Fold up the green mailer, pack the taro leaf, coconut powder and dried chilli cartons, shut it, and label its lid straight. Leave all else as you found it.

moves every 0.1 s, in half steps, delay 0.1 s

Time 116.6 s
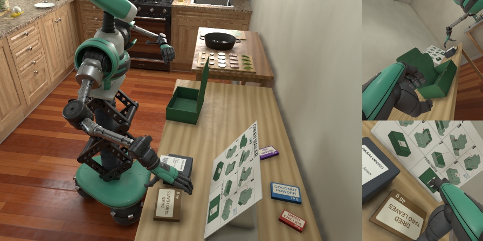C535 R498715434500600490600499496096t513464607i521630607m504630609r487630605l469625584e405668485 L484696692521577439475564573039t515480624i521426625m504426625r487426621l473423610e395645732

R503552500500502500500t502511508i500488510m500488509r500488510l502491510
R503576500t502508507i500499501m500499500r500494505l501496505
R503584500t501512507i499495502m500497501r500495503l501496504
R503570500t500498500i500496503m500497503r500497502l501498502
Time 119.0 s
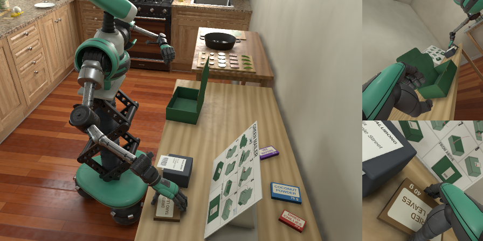C535 R498735434500600490600499495096t515487623i521607624m504607625r487609621l473600605e409675489 L484696692521577439475564573039t515480624i521426625m504426625r487426621l473423610e395645732

Ri500496501m500494500r500495501
R500498500i500501500m500495500r500495500l500502499
Rm500495500r500495500l500503499
Rm500495500r500495500l500498501
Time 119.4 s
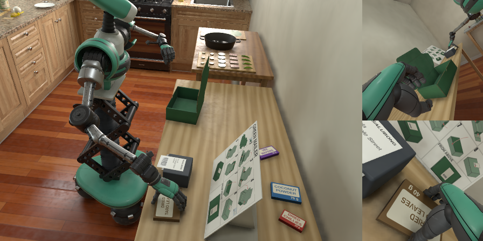C535 R498734434500600490600499495096t515485622i521605624m504601625r487602622l472599605e409675489 L484696692521577439475564573039t515480624i521426625m504426625r487426621l473423610e395645732

Rt500503501i500499500m500499500r500495500l500502499
Rt500509503i500495502m500499501l500499501
Rt500516504i500493502m500497500r500498500
R500498500t500520505i500493502m500496500r500498500
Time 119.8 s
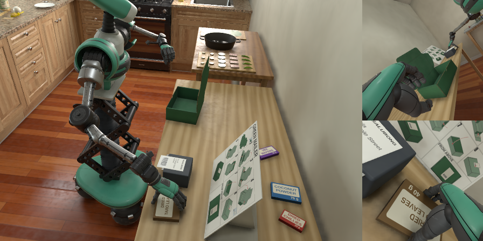C535 R498734434500600490600499495096t515486623i521603625m504600626r487600621l472598606e409675489 L484696692521577439475564573039t515480624i521426625m504426625r487426621l473423610e395645732

Rr500497501
Rt499517504i500493502m500494501r500496501
Rt499516503i500492502
hold
R500496500e497490495
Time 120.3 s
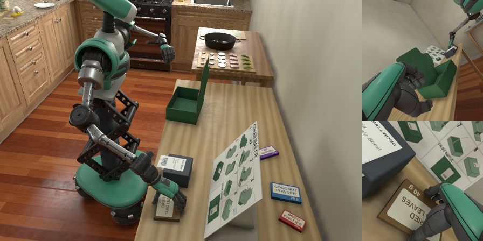C535 R498734434500600490600499495096t516489623i521603625m504600626r487600621l472596607e409675489 L484696692521577439475564573039t515480624i521426625m504426625r487426621l473423610e395645732

R500470500e491480489
R499440502
R499412504
R498398512t498515503r501496501
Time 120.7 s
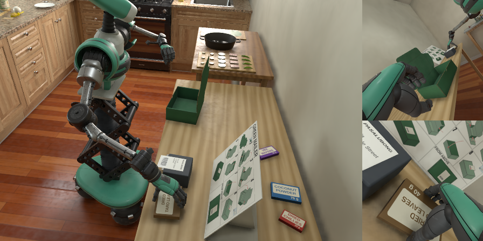C535 R498726434500599490600499495096t516489623i521602625m504600626r487600621l472596607e406670486 L484696691521577439475564573039t515480624i521426625m504426625r487426621l473423610e395645732

R498410543500502500500
R498436574
R497466597502502501500
R498484608502504501500
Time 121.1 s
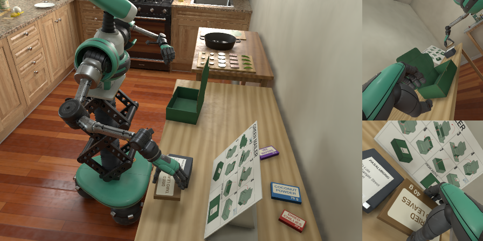C535 R498709445500599490600499494096t515489623i521602625m504600626r488600622l472596607e398668487 L484696692521577439475564573039t515480624i521426625m504426625r487426621l473423610e395645732

R497494612
R498494614500504500500
R498494614
R498494614502502501500
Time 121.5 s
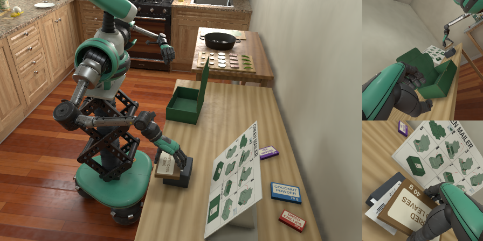C535 R498707470500599489600499491096t515489623i521602625m504600626r488600622l472596607e392674490 L484696691521577439475564573039t515480624i521426625m504426625r487426621l473423610e395645732

R499494612502502501500
R499494612502504501500e501498498
R498494611e507494495
R497494612500502500500e515492492
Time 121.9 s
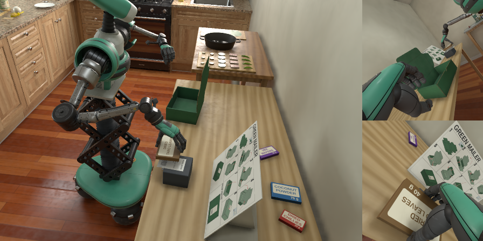C535 R497706494499599489599500488096t515489623i521602625m504600626r488600622l472596607e392674491 L484696692521577439475564573039t515480624i521426625m504426625r487426621l473423610e395645733

R498492614501502498500
R501492613503502500500
R501494613503502500500
R498496611502504501500e571492487
